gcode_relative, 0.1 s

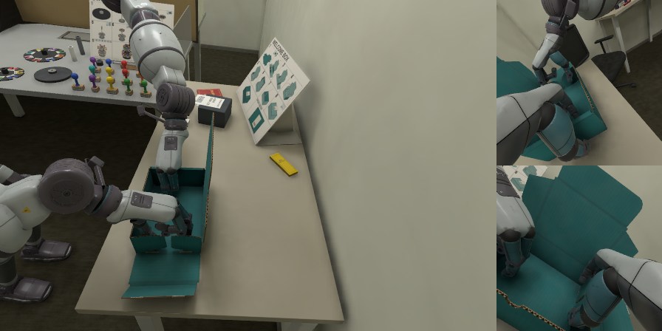R 752 -273 803, 20 2 -98, 98 8 20, 40, tips 22 16 154, 22 100 155, 8 54 93. L 717 -86 772, 1 -4 -100, -9 100 -4, 29, tips 22 -23 153, 22 -91 155, 9 -55 93. Base. Camera 871 -649 1384, 9 74 -67, 99 -2 11

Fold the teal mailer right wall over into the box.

T1 G91 G1 X1.4 Y-15.0 Z9.5 A-1.5 B0.0 C-0.5 S37.3
T1 M100 (index) 0.0 -1.8 0.0
T2 G91 G1 X0.0 Y0.0 Z0.0 A0.0 B0.0 C0.0 S33.4
T2 M100 (index) -0.1 -1.8 -0.2
